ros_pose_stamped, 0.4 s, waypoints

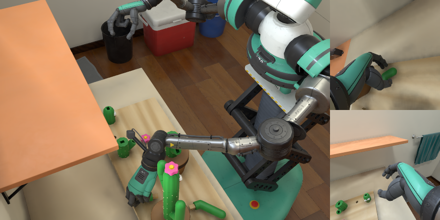R 526 -306 316, 51 48 -71, 79 -60 16, 44, tips 15 17 124, 24 76 125, 6 76 125, -9 40 66, -21 39 60. L 666 179 51, -14 -6 -99, -90 -42 16, 42, tips 15 -18 124, 23 -75 125, 6 -75 125, -10 -40 65, -22 -39 59. Base. Camera 883 805 1152, -30 -61 -73, -90 43 0
right_pose: {position: {x: 0.5258, y: -0.3062, z: 0.3159}, orientation: {x: -0.814, y: -0.439, z: -0.369, w: 0.099}}
right_gripper: {position: 0.0440}
right_thumb: {thumb_x: 0.0152, thumb_y: 0.0170, thumb_z: 0.1240}
right_index: {index_x: 0.0236, index_y: 0.0760, index_z: 0.1252}
right_middle: {middle_x: 0.0060, middle_y: 0.0759, middle_z: 0.1250}
right_ring: {ring_x: -0.0095, ring_y: 0.0401, ring_z: 0.0662}
right_little: {little_x: -0.0209, little_y: 0.0389, little_z: 0.0596}
left_pose: {position: {x: 0.6661, y: 0.1791, z: 0.0505}, orientation: {x: 0.840, y: -0.536, z: -0.045, w: 0.065}}
left_gripper: {position: 0.0418}
left_thumb: {thumb_x: 0.0155, thumb_y: -0.0181, thumb_z: 0.1243}
left_index: {index_x: 0.0233, index_y: -0.0748, index_z: 0.1250}
left_middle: {middle_x: 0.0061, middle_y: -0.0750, middle_z: 0.1247}
left_ring: {ring_x: -0.0099, ring_y: -0.0399, ring_z: 0.0654}
left_little: {little_x: -0.0216, little_y: -0.0391, little_z: 0.0594}
base: {forward: 0.0000, left: 0.0000, turn_left: 0.000}

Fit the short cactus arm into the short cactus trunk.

right_pose: {position: {x: 0.5255, y: -0.3066, z: 0.3154}, orientation: {x: -0.814, y: -0.439, z: -0.369, w: 0.099}}
right_gripper: {position: 0.0439}
right_thumb: {thumb_x: 0.0153, thumb_y: 0.0169, thumb_z: 0.1240}
right_index: {index_x: 0.0236, index_y: 0.0762, index_z: 0.1251}
right_middle: {middle_x: 0.0060, middle_y: 0.0752, middle_z: 0.1249}
right_ring: {ring_x: -0.0098, ring_y: 0.0402, ring_z: 0.0661}
right_little: {little_x: -0.0212, little_y: 0.0391, little_z: 0.0604}
left_pose: {position: {x: 0.6634, y: 0.1782, z: 0.0425}, orientation: {x: 0.840, y: -0.536, z: -0.045, w: 0.064}}
left_gripper: {position: 0.0441}
left_thumb: {thumb_x: 0.0151, thumb_y: -0.0173, thumb_z: 0.1245}
left_index: {index_x: 0.0232, index_y: -0.0750, index_z: 0.1248}
left_middle: {middle_x: 0.0061, middle_y: -0.0767, middle_z: 0.1248}
left_ring: {ring_x: -0.0098, ring_y: -0.0402, ring_z: 0.0659}
left_little: {little_x: -0.0219, little_y: -0.0391, little_z: 0.0595}
base: {forward: 0.0001, left: 0.0002, turn_left: 0.000}
